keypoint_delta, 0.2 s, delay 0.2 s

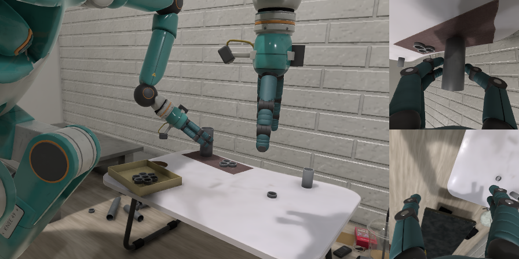R 117 101 474, 0 100 0, 27 0 96, 126, tips 0 -75 146, 12 74 147, -12 74 147. L 42 238 950, 79 59 15, -19 1 98, 36, tips 0 27 145, 12 -26 146, -12 -27 146. Camera 560, 1 21 98, 100 -3 0

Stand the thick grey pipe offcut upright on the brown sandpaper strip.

R500500500 L500505500503500486498501515t500490497i500509498m500508498
